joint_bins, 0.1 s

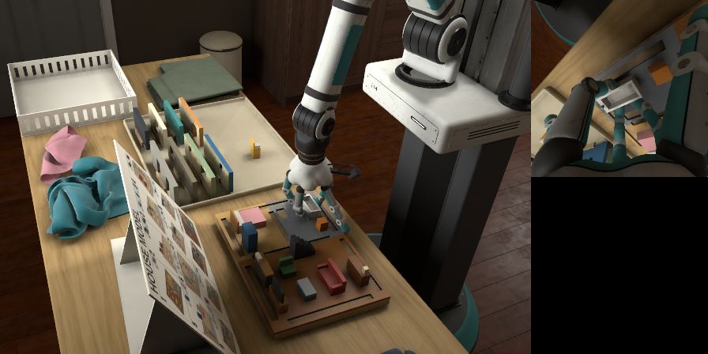R joints -17 32 130 -7 25 25, 405 93 47, -9 -8 -99, 100 -1 -9, 32, tips 0 -22 149, 112 -36 130, 14 21 147, -14 20 147, -111 -36 131. Torso joints 683. Base. Camera 920 954 867, -34 -73 -60, -92 40 3

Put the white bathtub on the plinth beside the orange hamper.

128 126 129 128 129 128 29 128 128 128 128 128 128 128 128 128 128 128 128 128 128 128 128 128 128 128
